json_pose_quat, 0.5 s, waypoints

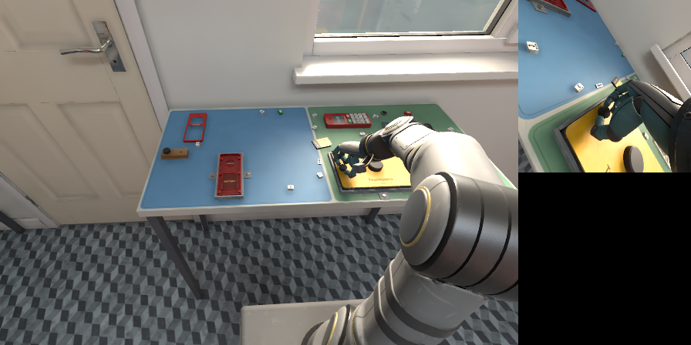R 470 -95 822, -2 0 -100, 94 35 -1, 13, tips 14 22 91, 15 56 92, 5 37 62. Base. Head -3 48. Camera 18 154 1327, 67 -4 -74, -5 -100 0
{"arm": {"position": [0.470, -0.095, 0.822], "rotation": [0.005, -0.571, -0.821, 0.005], "gripper": 0.013, "thumb": [0.014, 0.022, 0.091], "index": [0.015, 0.056, 0.092], "middle": [0.005, 0.037, 0.062]}, "base": [0.000, 0.000, 0.000], "head": [-0.053, 0.839]}

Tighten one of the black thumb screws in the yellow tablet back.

{"arm": {"position": [0.471, -0.093, 0.823], "rotation": [0.001, 0.011, -1.000, 0.000], "gripper": 0.012}, "head": [-0.056, 0.839]}
